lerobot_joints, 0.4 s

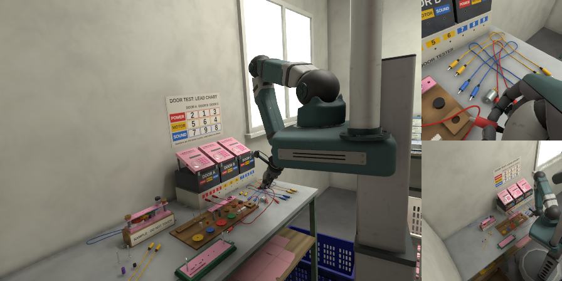R joints 38 64 142 -58 57, 330 -168 103, 42 31 -85, 12 -95 -29, 0, tips 18 36 106, 19 56 108, 7 45 62. Torso joints 824. Camera -76 733 527, 58 -79 -18, -81 -57 -10
{"j1.pos": 38.4, "j2.pos": 64.1, "j3.pos": 142.0, "j4.pos": -57.6, "j5.pos": 57.0, "grip.pos": 0, "thumb_x.pos": 17.8, "thumb_y.pos": 35.5, "thumb_z.pos": 105.7, "index_x.pos": 19.4, "index_y.pos": 56.5, "index_z.pos": 108.0, "middle_x.pos": 6.6, "middle_y.pos": 45.2, "middle_z.pos": 62.4, "t1.pos": 823.6}

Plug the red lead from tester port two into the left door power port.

{"j1.pos": 34.8, "j2.pos": 36.7, "j3.pos": 143.1, "j4.pos": -13.7, "j5.pos": 68.5, "grip.pos": 0, "thumb_x.pos": 20.6, "thumb_y.pos": 54.6, "thumb_z.pos": 94.8, "index_x.pos": 22.5, "index_y.pos": 38.4, "index_z.pos": 95.2, "middle_x.pos": 6.6, "middle_y.pos": 45.2, "middle_z.pos": 62.3, "t1.pos": 823.5}
